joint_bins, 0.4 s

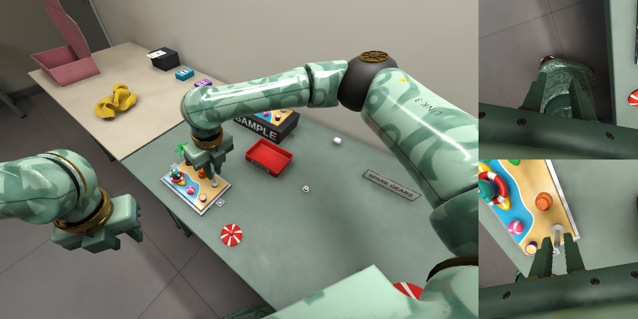R joints 100 22 -100 98 116 -95 84, 492 -64 73, 0 1 -100, 34 -94 -1, 18. L joints 109 42 -108 131 113 -91 117, 374 151 89, -1 0 -100, 1 -100 0, 34. Torso joints 247. Base. Head -20 50. Camera 178 -26 497, 60 -22 -77, -34 -94 0

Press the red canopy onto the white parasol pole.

153 170 123 150 149 123 162 116 124 56 131 102 127 138 170 78 128 128 128 128 128 128
